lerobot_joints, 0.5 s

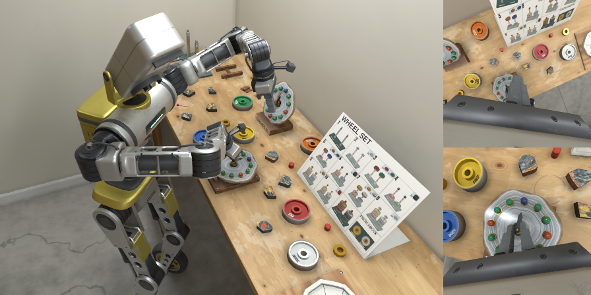R joints 95 -16 -112 95 -112 48 56, 295 224 79, 17 43 -89, 93 -37 0, 14. L joints 116 56 -84 114 -82 102 67, 414 235 341, 29 5 -96, 15 -99 0, 0. Torso joints 468. Base. Camera 638 -797 1088, -27 70 -66, 93 38 2
{"right_j1.pos": 95.0, "right_j2.pos": -16.3, "right_j3.pos": -112.1, "right_j4.pos": 95.1, "right_j5.pos": -111.6, "right_j6.pos": 47.5, "right_j7.pos": 55.5, "right_grip.pos": 13, "left_j1.pos": 115.6, "left_j2.pos": 56.1, "left_j3.pos": -84.2, "left_j4.pos": 114.2, "left_j5.pos": -81.6, "left_j6.pos": 102.1, "left_j7.pos": 67.0, "left_grip.pos": 0, "t1.pos": 468.1, "forward.pos": 0.0, "left.pos": 0.0, "turn_left.pos": 0.0}

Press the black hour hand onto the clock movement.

{"right_j1.pos": 93.6, "right_j2.pos": -15.7, "right_j3.pos": -112.0, "right_j4.pos": 95.6, "right_j5.pos": -113.2, "right_j6.pos": 48.2, "right_j7.pos": 55.8, "right_grip.pos": 0, "left_j1.pos": 115.4, "left_j2.pos": 56.3, "left_j3.pos": -84.3, "left_j4.pos": 114.5, "left_j5.pos": -81.8, "left_j6.pos": 101.8, "left_j7.pos": 67.1, "left_grip.pos": 0, "t1.pos": 470.5, "forward.pos": 0.0, "left.pos": 0.1, "turn_left.pos": 0.0}
